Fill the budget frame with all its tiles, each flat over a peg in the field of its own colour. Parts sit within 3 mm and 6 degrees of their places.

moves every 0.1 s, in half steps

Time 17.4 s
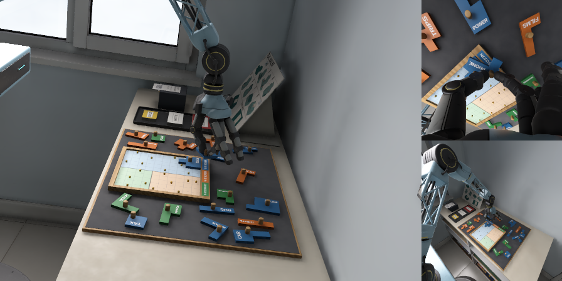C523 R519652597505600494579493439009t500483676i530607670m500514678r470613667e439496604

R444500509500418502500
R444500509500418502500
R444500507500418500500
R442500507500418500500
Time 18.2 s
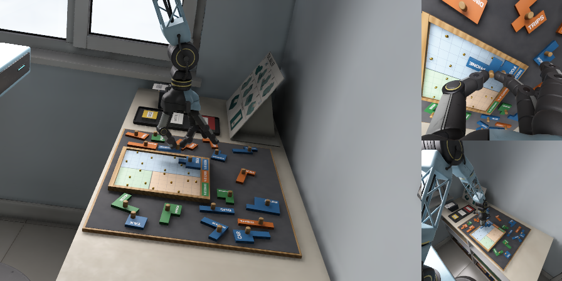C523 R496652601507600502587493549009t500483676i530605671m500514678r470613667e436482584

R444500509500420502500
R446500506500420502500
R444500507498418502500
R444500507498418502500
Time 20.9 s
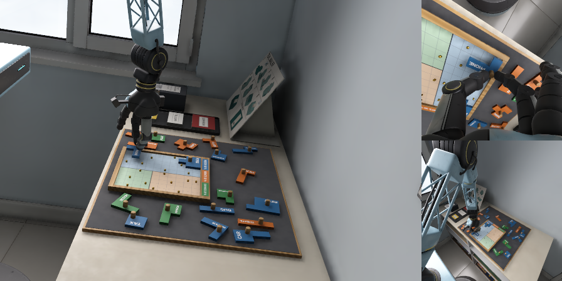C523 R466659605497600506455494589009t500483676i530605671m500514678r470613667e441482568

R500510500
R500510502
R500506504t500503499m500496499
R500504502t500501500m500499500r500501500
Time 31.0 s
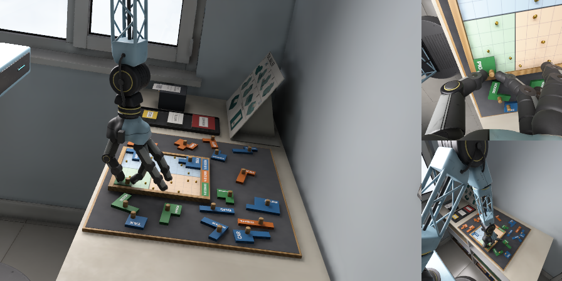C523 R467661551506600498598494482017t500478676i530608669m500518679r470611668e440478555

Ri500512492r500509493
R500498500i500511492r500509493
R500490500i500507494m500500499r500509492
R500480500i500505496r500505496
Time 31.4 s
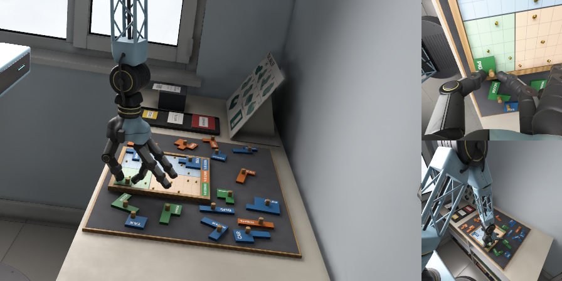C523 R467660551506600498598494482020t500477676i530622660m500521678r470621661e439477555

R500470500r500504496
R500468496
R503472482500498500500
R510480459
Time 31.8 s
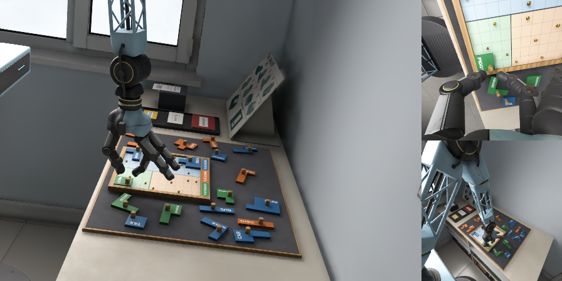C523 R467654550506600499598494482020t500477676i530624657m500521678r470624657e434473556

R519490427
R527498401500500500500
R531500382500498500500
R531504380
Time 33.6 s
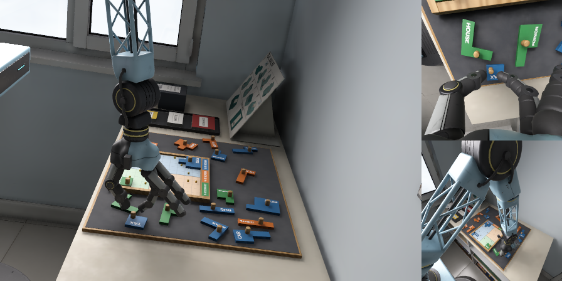C523 R476660514507600499599493484020t500477676i530624657m500521678r470625657e440480526

R500524500t500503499m500499500
R500516500t500506499m500496500
R500508500t500506500
Rt500505500m500496500
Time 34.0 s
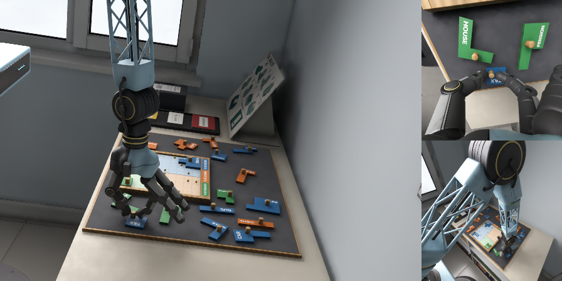C523 R477664514507600499599493484013t500481676i530624657m500518678r470625657e442483525

Rt500504500m500496500
Rt500502500m500499500
Rt500502499i500499501m500496499r500498502
R500496500t500503498i500496504m500494497r500494505
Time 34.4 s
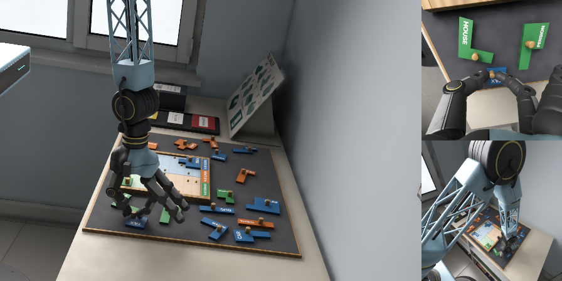C523 R477664514507600499599493484010t500483676i530624658m500517678r470624658e442483525

R500488500t500505498i500493506m500493497r500493506
R500476500i500493506m500494498r500492506
R500464502500498500500i500494505r500492506
R505456512500490500500t500504499r500492506e473468531
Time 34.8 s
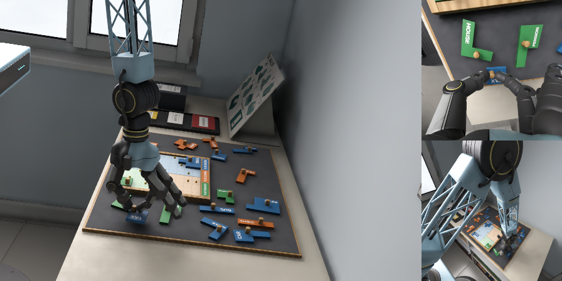C523 R477658515507600499599493485009t500484675i530616664m500516678r470614665e439480527

R513454527498480500500i500497502r500492505e474468539
R525466555498464500500r500493504e484480541
R538482576498446500500e498492538
R549494600500428502500i500497502e512504541
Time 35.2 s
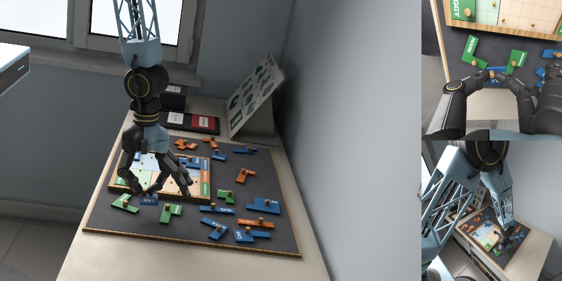C523 R482653526507600500599493515009t500484676i530614666m500516678r470606670e436475534

R555498616500418502500
R558500625500412500500i500496503r500499501
R558500623500412500500
R558500623500412500500
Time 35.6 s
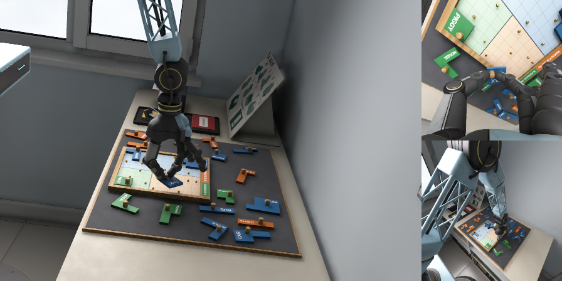C523 R494652551505600504572494569009t500484676i530610669m500516678r470606671e440478542

R558500623500414500500i500500499
R553500616500418500500
R551498604502426500500i500499500
R540502582502440500500i500496502
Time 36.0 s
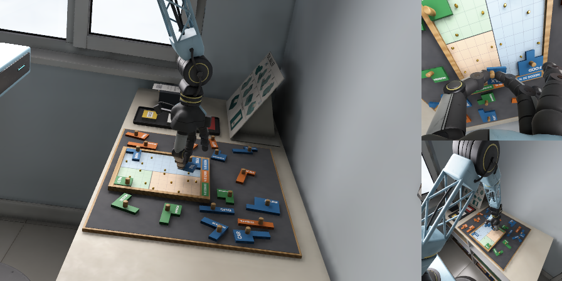C523 R504652574501600505524494597009t500484676i530609669m500516678r470605671e446484547

R531506563502456500500
R520514541500470500500
R513516525500482500500
R505516512
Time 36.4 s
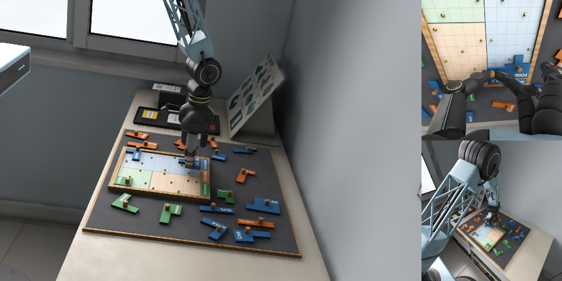C523 R508655582500600505505495600009t500484676i530605670m500516678r470605671e450489549

R502508506502498500500
hold
hold
hold
hold
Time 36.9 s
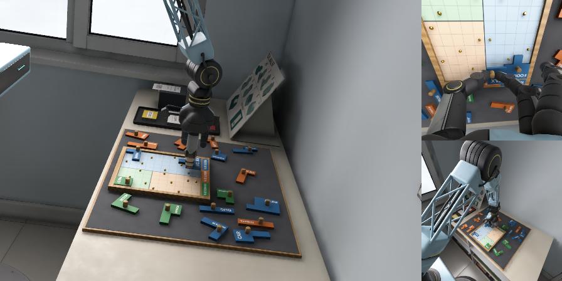C523 R508656582500600506505494600009t500484676i530605670m500516678r470605671e451490549

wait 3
R500508498500502498500
R500514498500504498500
R500516498
R502514500
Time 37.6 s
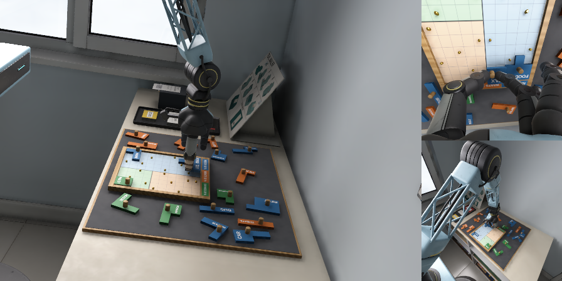C523 R508658582501600506506494600009t500484676i530605670m500516678r470605671e452491549

R500512500500500498500
R500510500
R500506500
R502506500t500503499m500495498
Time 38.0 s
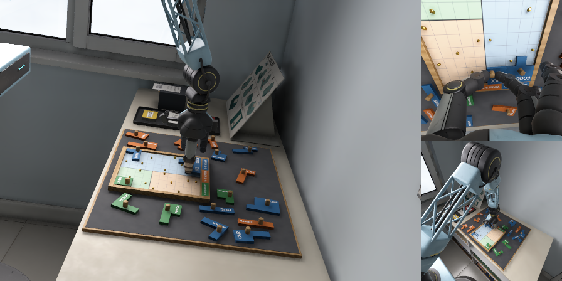C523 R508660582501600506506494600009t500484676i530605670m500516678r470605671e453492550

R502504502t500501500m500498500
R500504502t500499500m500501500
hold
Rt500499500m500501500
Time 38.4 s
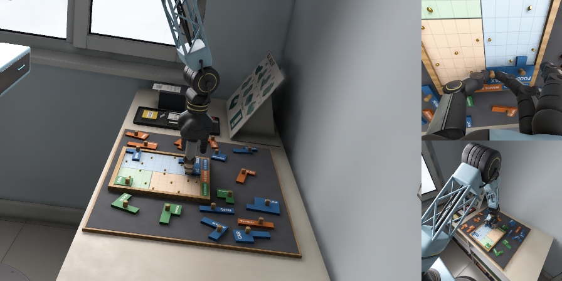C523 R508661582501600506506494600011t500483676i530605670m500517678r470605671e454493551

Rt500499500m500501500
Rt500497500m500503500
Rt500496500m500503500
Rm500502500
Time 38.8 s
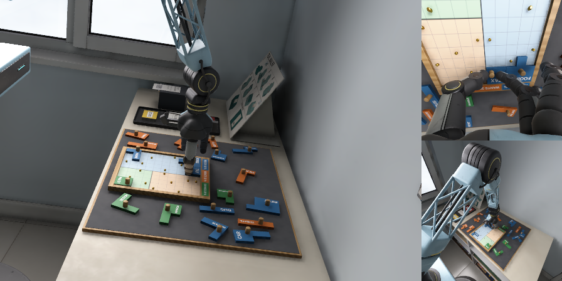C523 R508661582501600506506494600016t500480676i530605670m500520678r470605671e454493551

Rt500497500i500506496r500506496
R500492500i500512492r500513492
R500482500i500512492r500514490
R500472498i500510493r500511491
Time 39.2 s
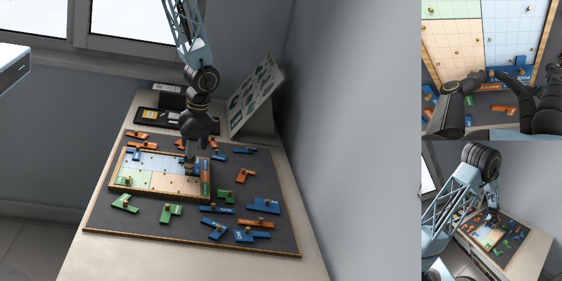C523 R508660582501600506506494600019t500478676i530615664m500520678r470618663e453492550

R500466498i500508494
R504470496500508500500i500506495r500509492
R510478492500516500500
R521490481500534500500i500502498
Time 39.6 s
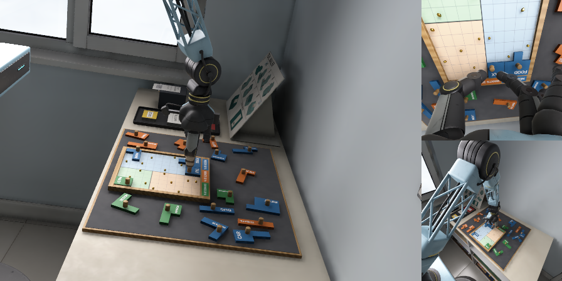C523 R509654581502600506511494599019t500478676i530623658m500520678r470621660e450488550

R529496469500550502500
R536500458500566502500r500503497
R544500450500576500500
R548498448500582498500
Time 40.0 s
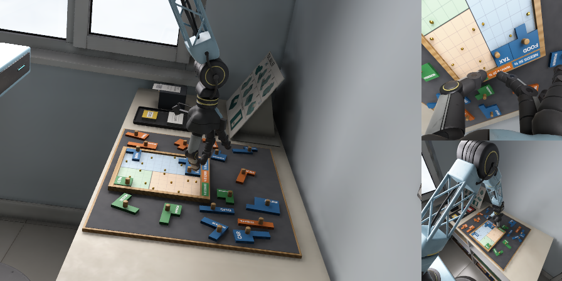C523 R516654574503600505552494585019t500478676i530624657m500520678r470623659e450489552

R548500448498582500500
R548500448498582500500
R548500450500582498500
R548500450500584498500
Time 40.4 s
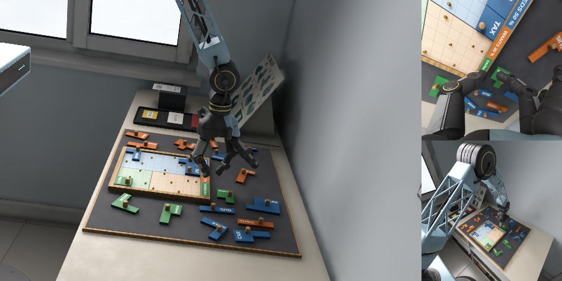C523 R526654563505600501590495542019t500478676i530624657m500520678r470622659e452492557

R548498448500584498500e514524539
R548500450498582498500e516528541
R548500450498582498500e518532537
R548500448500582498500e519536531
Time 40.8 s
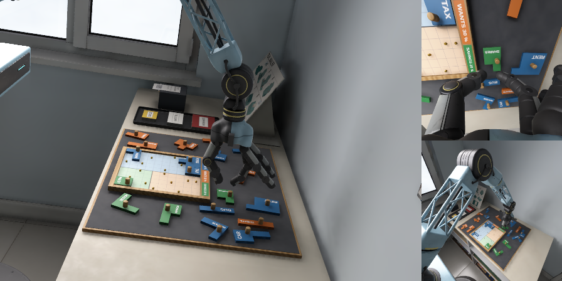C523 R536653553506600497599494485019t500478676i530624657m500520678r470622659e456497563

R548502448500582498500e523540529
R548500448498582498500
R548500450498584498500
R548500448500584498500
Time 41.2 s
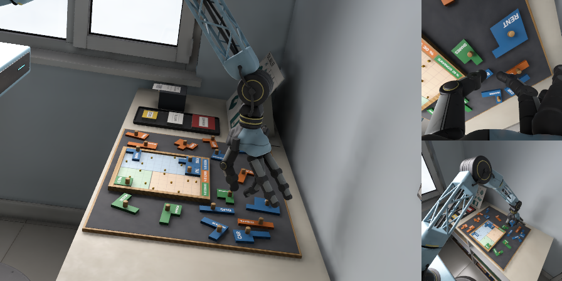C523 R546653542504600494573493433019t500478676i530624657m500520678r470622659e461506569

R550500448500582498500
R546500452500576498500
R542502458500570498500
R532510464500558498500
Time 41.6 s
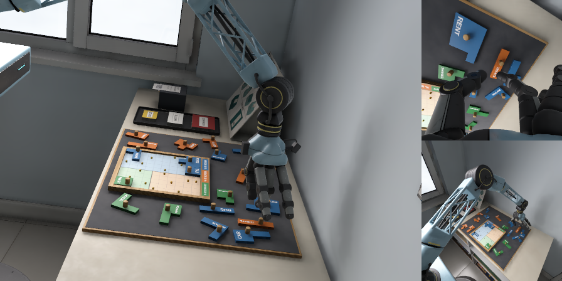C523 R555654532501600493528493404019t500478676i530624657m500520678r470622659e466517570

R525520471500544498500
R517524481498530498500
R512518489498518498500
R504510496500508500500
